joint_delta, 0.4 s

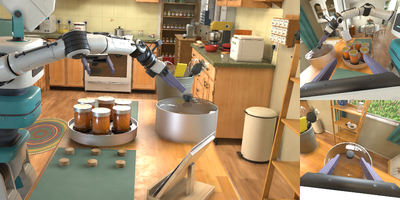R joints 113 10 -115 65 85 -41 47, 735 1 216, 72 25 -64, 33 -94 0, 84. L joints 112 98 -106 119 -29 55 -68, 392 228 230, 29 -89 -34, -95 -31 0, 108. Torso joints 387. Camera 496 -1515 561, 8 96 -26, 100 -7 5

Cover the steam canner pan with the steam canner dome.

R485489503473504504483486 L500499500499500500499500
